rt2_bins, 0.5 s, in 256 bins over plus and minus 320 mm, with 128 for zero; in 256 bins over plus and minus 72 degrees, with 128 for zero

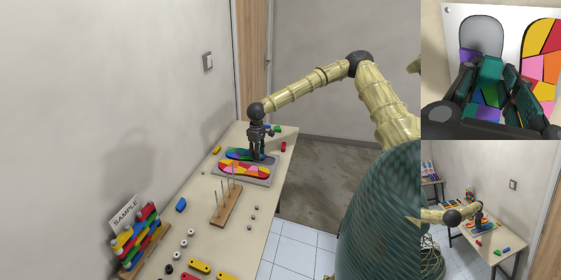R 622 -308 70, -1 -1 -100, 6 100 -1, 33. Base. Camera 209 487 730, 57 -63 -53, -79 -61 -12

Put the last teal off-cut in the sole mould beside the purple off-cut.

0 130 127 121 128 128 128 184 128 128 128
